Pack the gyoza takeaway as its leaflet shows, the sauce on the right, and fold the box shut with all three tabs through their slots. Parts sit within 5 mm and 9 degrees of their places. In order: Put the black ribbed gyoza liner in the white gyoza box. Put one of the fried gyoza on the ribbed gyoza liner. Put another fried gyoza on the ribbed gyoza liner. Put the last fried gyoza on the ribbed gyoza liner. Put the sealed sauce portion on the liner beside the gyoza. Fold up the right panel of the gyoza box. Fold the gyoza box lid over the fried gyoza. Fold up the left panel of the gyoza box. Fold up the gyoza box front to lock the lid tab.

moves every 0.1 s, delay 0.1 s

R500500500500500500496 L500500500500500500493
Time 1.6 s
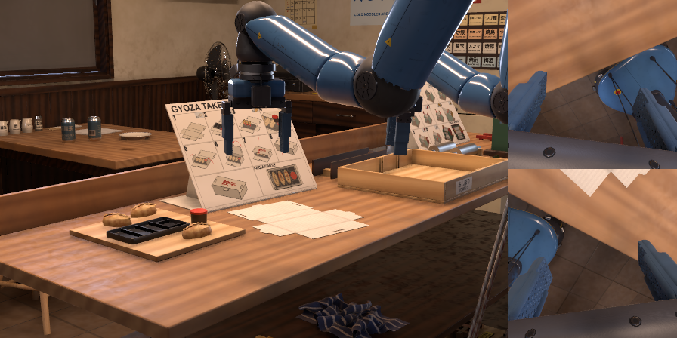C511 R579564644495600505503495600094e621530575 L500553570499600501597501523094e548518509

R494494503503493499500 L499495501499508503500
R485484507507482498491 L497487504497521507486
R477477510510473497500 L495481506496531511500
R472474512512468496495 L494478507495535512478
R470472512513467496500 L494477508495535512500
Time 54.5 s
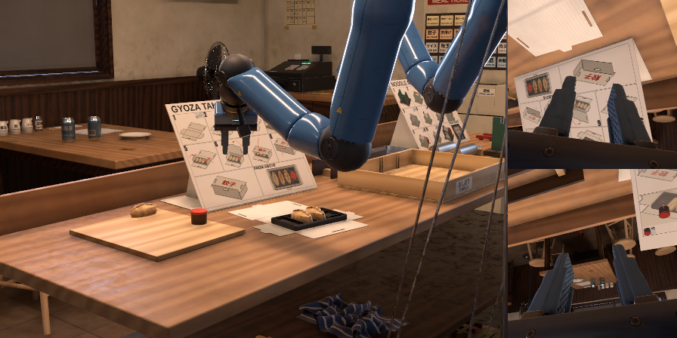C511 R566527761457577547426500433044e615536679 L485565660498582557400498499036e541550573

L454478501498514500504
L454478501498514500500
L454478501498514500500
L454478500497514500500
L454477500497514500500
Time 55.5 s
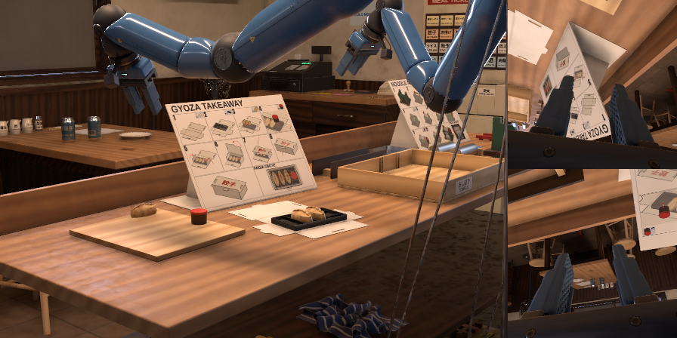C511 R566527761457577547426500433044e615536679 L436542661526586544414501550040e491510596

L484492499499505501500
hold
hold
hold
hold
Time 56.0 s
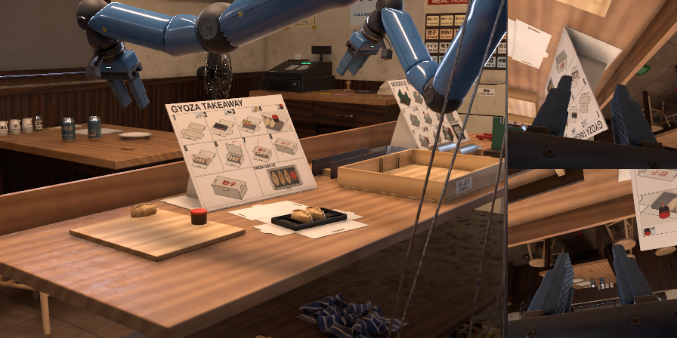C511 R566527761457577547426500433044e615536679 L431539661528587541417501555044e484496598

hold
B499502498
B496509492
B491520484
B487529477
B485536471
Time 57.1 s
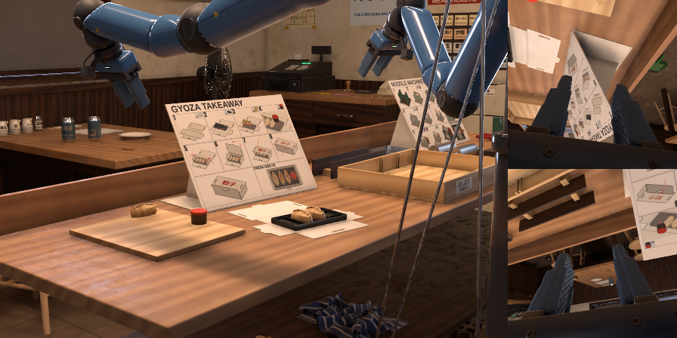C511 R580527739464577554417500444044e617536651 L432539660534587537426500567044e475497591

B488527478
B492518485
hold
hold
hold
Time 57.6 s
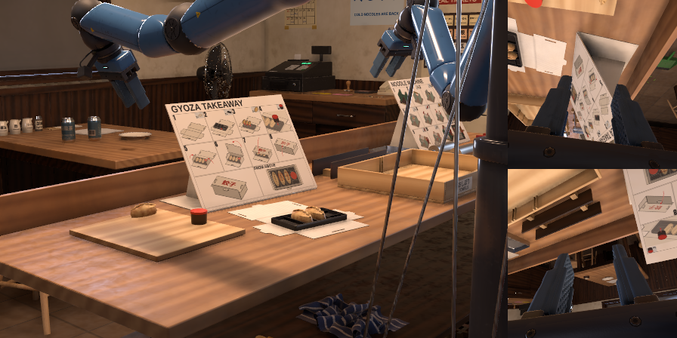C511 R586526728468577556413500451044e616536638 L432539660536587534431500572044e470497588

hold
hold
hold
hold
hold
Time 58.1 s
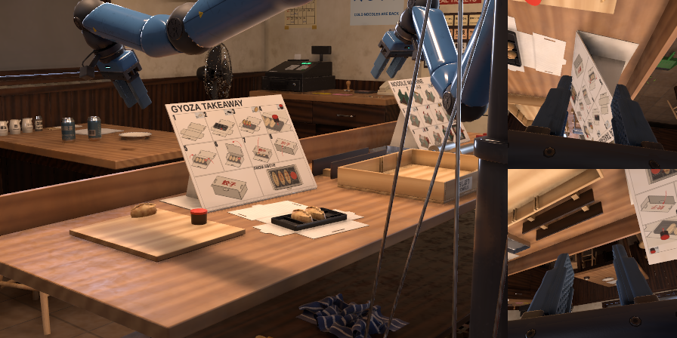C511 R586527729468577556413500451044e616536638 L432539662536587534431501572044e471497588

hold
hold
R501501500 L500501500
R500504499e500505500 L500504499e500505500
R499509499e500511500 L500509499e500511500
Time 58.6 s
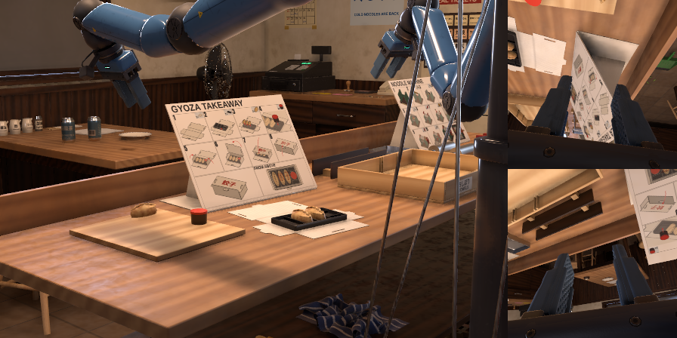C511 R586527729468577556413500451044e616536638 L432540662536587534431501572044e470497588

R499515499e500516501 L500515499e500516500
R500520500e500519500 L500520500e500519500
R501525501e501522498 L500525501e500521500
R501525501e501523498 L500525501e500521500
R500523500e500522499 L500523500e500522500
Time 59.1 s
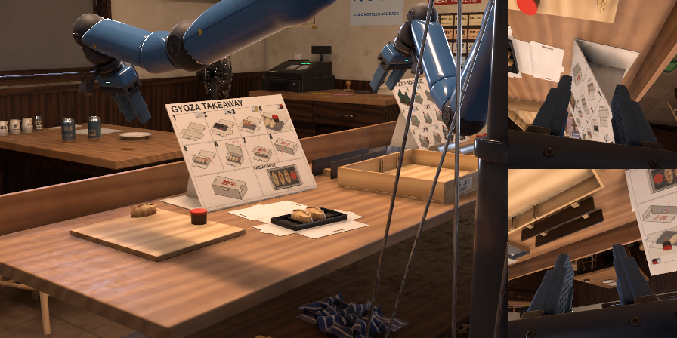C511 R586537729468577556413500450044e616545638 L432549661536587534431501572044e470505588

R500520499e500521500 L500521499e500522500
R500519499e500521500 L500520499e500521500
R500519500e500520500 L500520499e500521500
R500519500e500520500 L500519500e500520500
R500519500e500520500 L500519500e500520500
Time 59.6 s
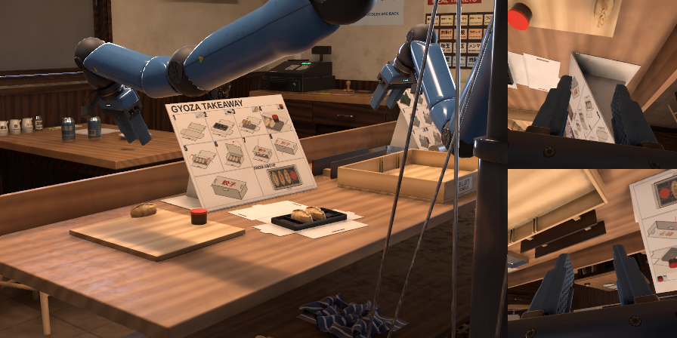C511 R586549729468577556413500450044e616557638 L432562661536587534431500572044e470517588

R500520500e500520500 L501519500e500520500
R500520500e500520500 L501520500e500520500
R500520499e500520500 L500520500e500520500
R500519499e500520501 L500519500e500520500
R500519500e500520501 L500519499e500521500
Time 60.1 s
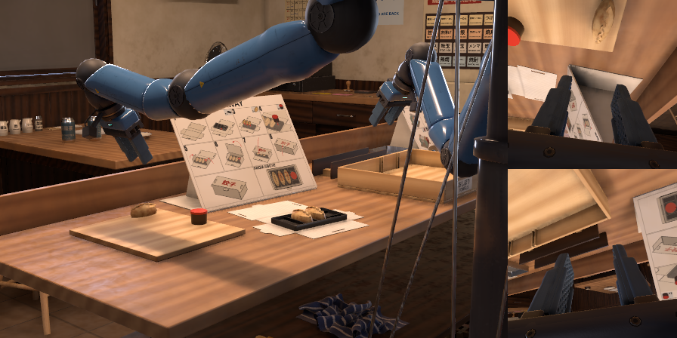C511 R586559729468577556413500450044e616568637 L432572661536587534431501572044e471528588

R500519500e500520500 L500519500e500521500
R501520500e500521500 L500520500e500520500
R501519500e500520500 L500519500e500520500
R500516500e500519502 L500516500e500520500
R500511500e499515503 L500511500e500516500
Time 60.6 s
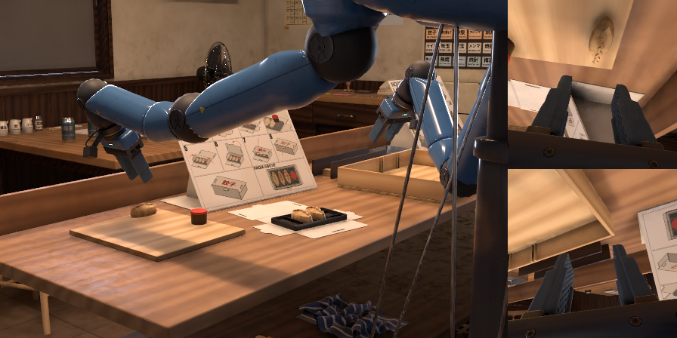C511 R586572729468577556413500450044e616579638 L432584661536587534431500572044e470540588

R500505499
L500500499
hold
hold
hold
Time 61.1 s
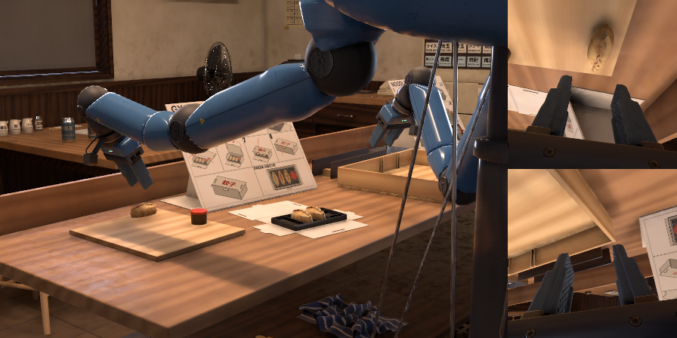C511 R586574729468577556413500450044e616583638 L432587661536587534431500572044e470544588

L501513503
L501524505500499500500
L503527506
L504525506
L504520504
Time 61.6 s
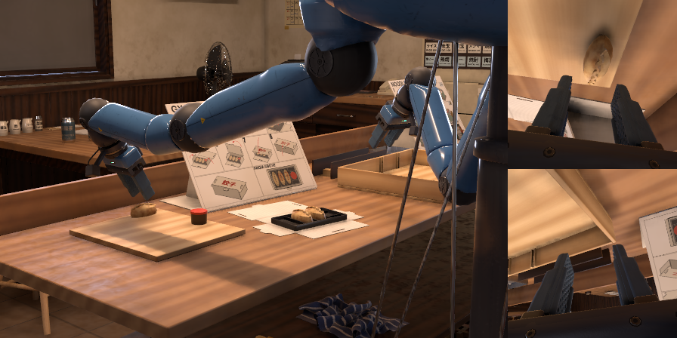C511 R586574729468577556413500450044e616583638 L433595663536587534430501572044e471543589

L503515503
L502509502
hold
hold
hold
hold
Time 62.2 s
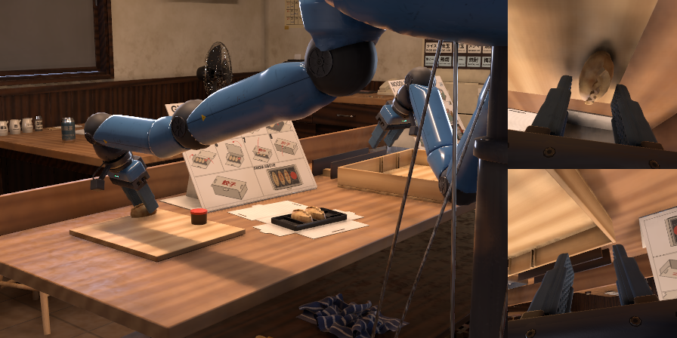C511 R586574729468577556413500450044e616583638 L434602665536587535430500572044e471542590

L500499499501500500500
hold
L500500499
hold
hold
L500499500500500500497
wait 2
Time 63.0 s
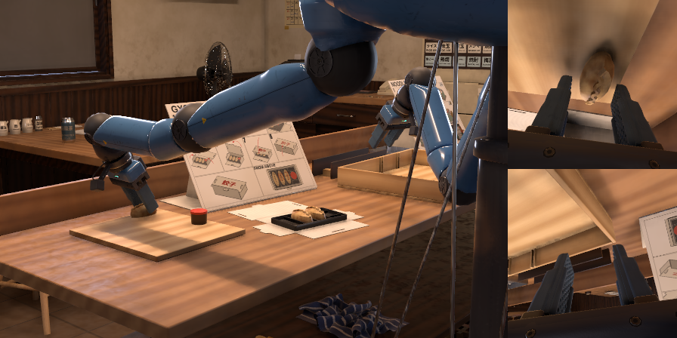C511 R586575729468577556413500450044e616583638 L434602664536586535430500571044e472544590

hold
L500500499500500500497
hold
L500500500500500500497
hold
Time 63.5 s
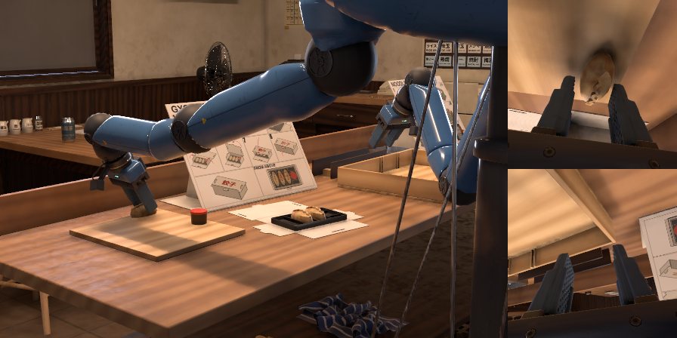C511 R586575729468577556413500450044e616583638 L434602664536586535430500571035e472544589

L500499500500500500497
hold
L500500500500500500497
hold
L500500500500500500497
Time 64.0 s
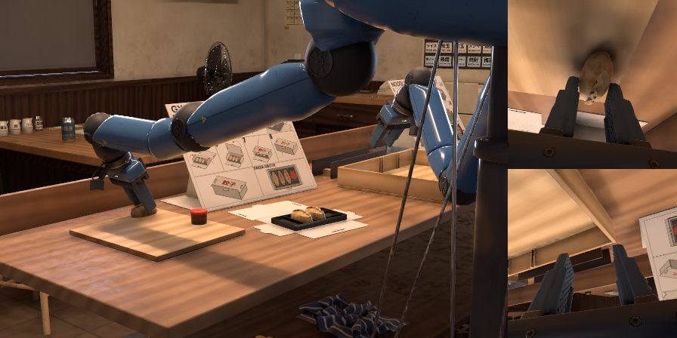C511 R586574729468577556413500450044e616583638 L434602664536586535430500572030e471543590

hold
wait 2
L500500499500500500497
L500500499500500500496
L500500500500500500508
hold
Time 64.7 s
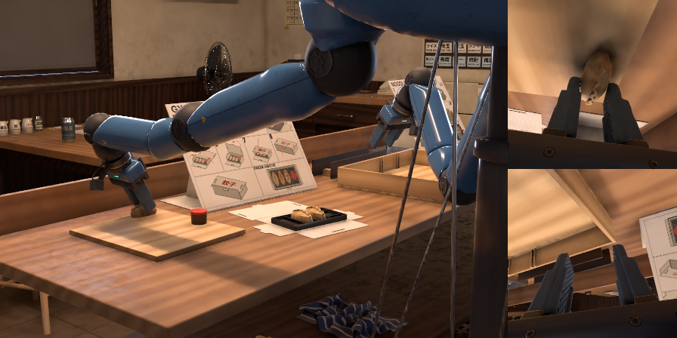C511 R586575729468577556413500450044e616583638 L434602664536586535430500572027e471543590

L500500500500500500508
hold
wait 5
L500488500500498500500
L502477500500497500500
L512474502500495500500
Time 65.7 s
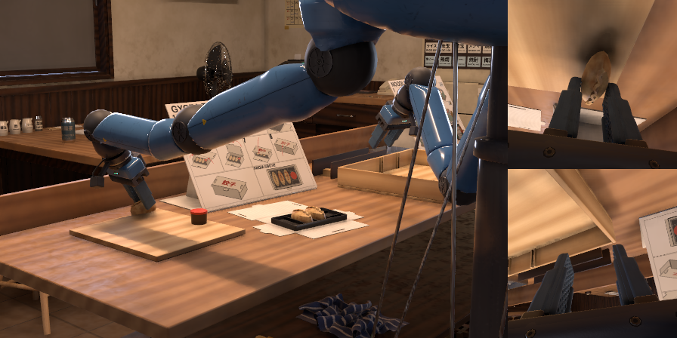C511 R586575729468577556413500450044e616583638 L434599665535587536429500570026e472544589

L523475505500492500500
L534482507500489500500
L543490509500488499500
L548495511500487499500
L549496511500487499500
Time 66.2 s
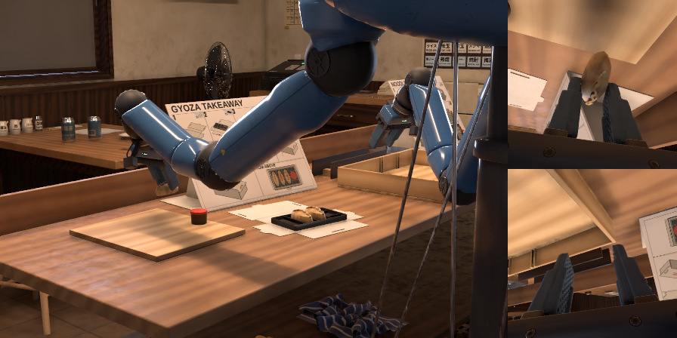C511 R586575729468577556413500451044e616583638 L451589668527587542417500555026e483562587

L549496510500487499500
L549496510500487500500
L548496510500487500500
L548496510500486500500
L548496510500486499500
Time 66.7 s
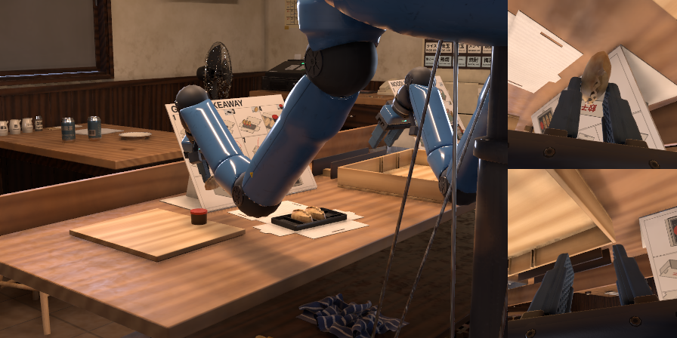C511 R586575729468577556413500451044e616583638 L477587674516587547405500532026e501575586

L548496509500487499500
L544497508500488500500
L540497508500489500500
L527497505500493500500
hold
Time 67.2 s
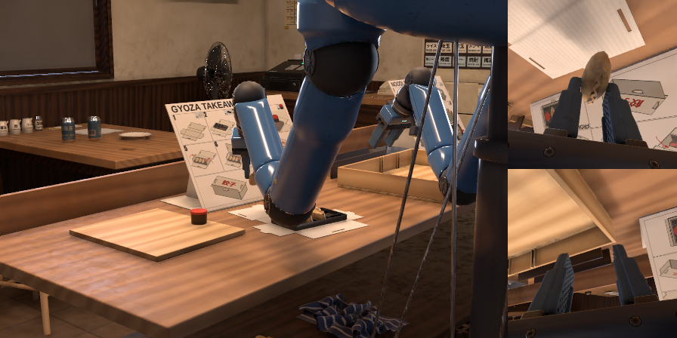C511 R586575729468577556413500451044e616583638 L500585678505587550401500510026e516580587

L501500500
hold
hold
R501498500 L500497500
R501493500e500494501 L500493500e500494500
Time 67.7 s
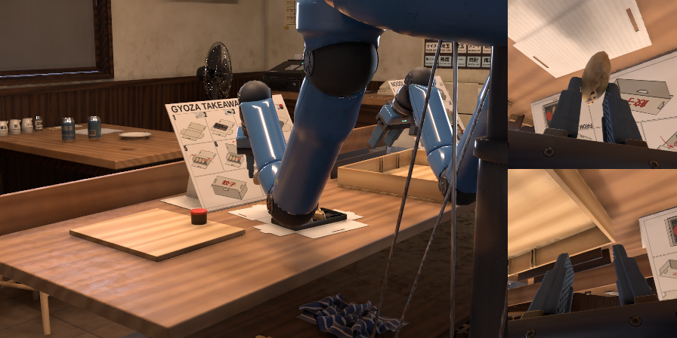C511 R586575729468577556413500450044e616583638 L502585679504587550400500508026e518581587

R500487500e500487500 L500488499e500488499
R499482500e500482499 L500482499e500482499
R500478499e500479500 L500478499e500479500
R500474499e500477502 L500474500e499477502
R500475500e500478502 L500475500e499478502
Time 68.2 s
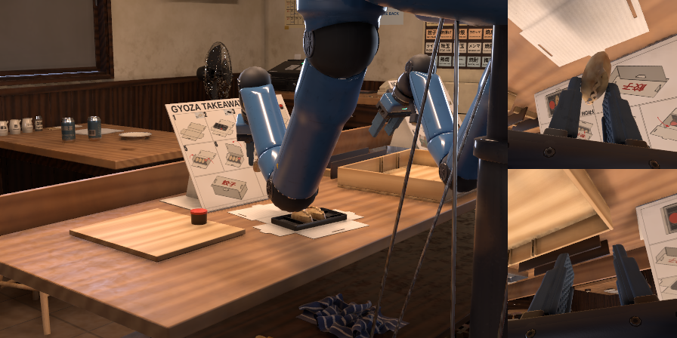C511 R586565729468577556413500450044e616576639 L502576679504587550400500508026e518573587

R500478500e500479501 L500478500e500479501
R500478500e500479501 L500478500e500479500
R500478500e500479501 L500477500e500479500
R500480500e500480500 L500480500e500480500
R500480500e500480500 L500480500e500481499
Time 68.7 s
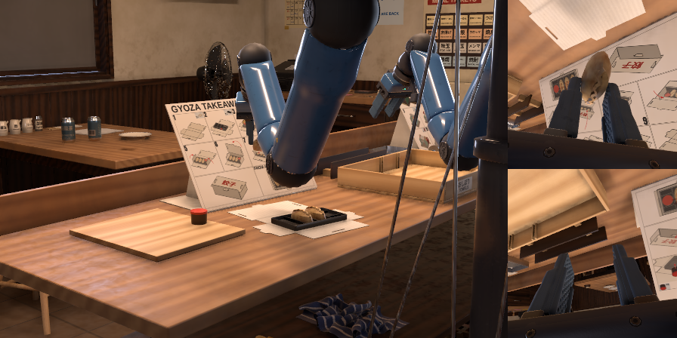C511 R586553729468577556413500450044e616564639 L502563679504587550400500508026e517561588

R500481500e500481499 L500481499e500481499
R500480499e500481499 L500480499e500481499
R500480499e500480500 L500480500e500480500
R500480500e500480500 L500480500e500480500
R500479500e500480500 L501479500e500480500
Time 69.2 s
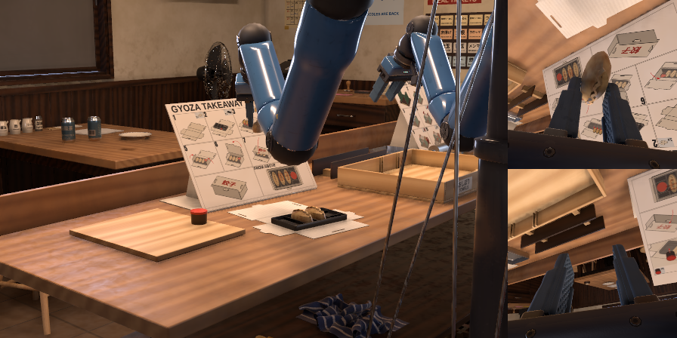C511 R586542729468577556413500450044e616553639 L502552679504587550400500508026e517550588

R501479500e500480500 L501479500e500480500
R501480500e500480499 L500480500e500480499
R500480500e500480499 L500480499e500480499
R500481499e500480499 L500481499e500480499
R500484499e500482497 L500485500e501482498
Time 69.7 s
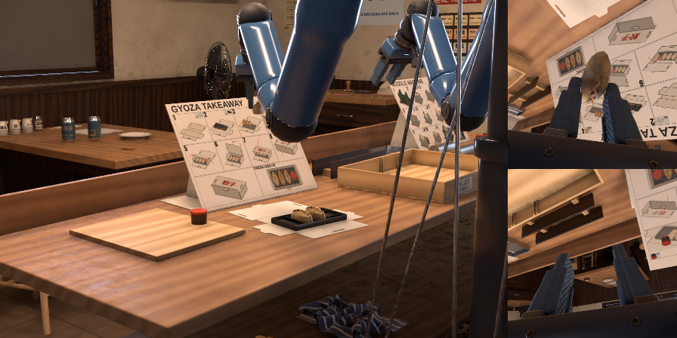C511 R586531729468577556413500450044e616541639 L502541679504587550400500508026e518539588

R500490500e501487497 L500490500e501487498
hold
hold
hold
hold
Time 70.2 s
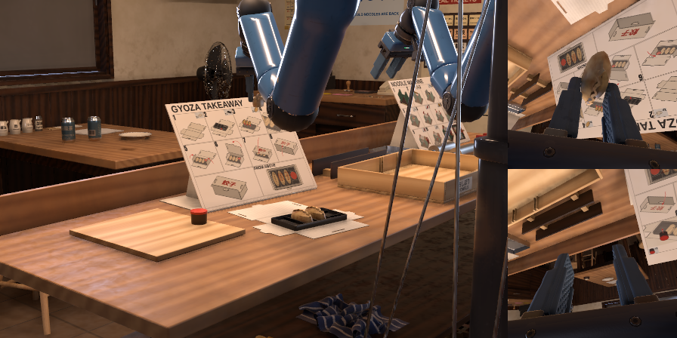C511 R586527729468577556413500450044e616536638 L502538679504587550400500508026e518533587

hold
B500499501
B504493510
B512482527
B520471543
B524465552
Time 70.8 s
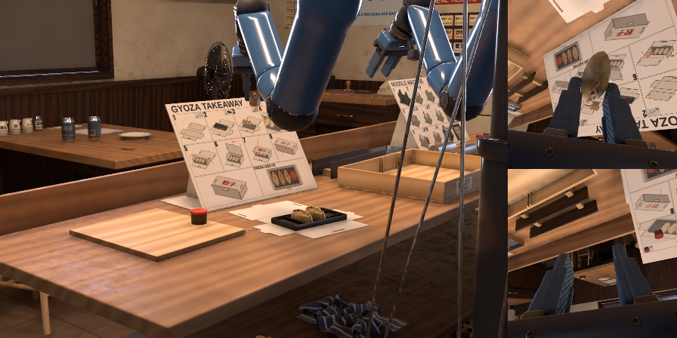C511 R581526731466576555415500447044e615536643 L499537678502586551400500504026e518533588

R501504506 B525464553
B523468548
B517476536
B508488519
hold
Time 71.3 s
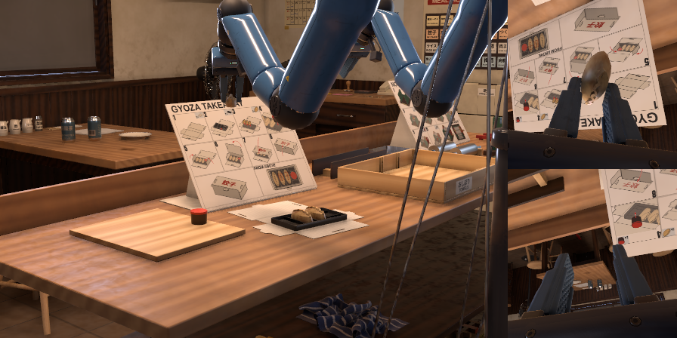C511 R555528749457577547426500433044e604536666 L484538682493587549401500487026e519533594

hold
hold
hold
hold
hold
